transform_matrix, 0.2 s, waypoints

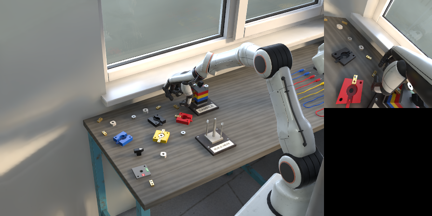R 747 -185 24, 6 7 -100, 100 5 6, 21, tips 24 37 155, 24 97 156, 9 62 105, -14 57 94, -30 55 84. Base. Camera -245 1021 1128, 54 -60 -59, -74 -67 0
matrix: -0.057 0.997 0.057 0.747 0.996 0.053 0.069 -0.185 0.065 0.060 -0.996 0.024; gripper: 0.021; thumb: 0.024 0.037 0.155; index: 0.024 0.097 0.156; middle: 0.009 0.062 0.105; ring: -0.014 0.057 0.094; little: -0.030 0.055 0.084
base: 0.000 0.000 0.000

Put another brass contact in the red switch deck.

matrix: -0.043 0.997 0.056 0.746 0.997 0.040 0.068 -0.184 0.066 0.059 -0.996 0.020; thumb: 0.023 0.037 0.154; middle: 0.009 0.062 0.106
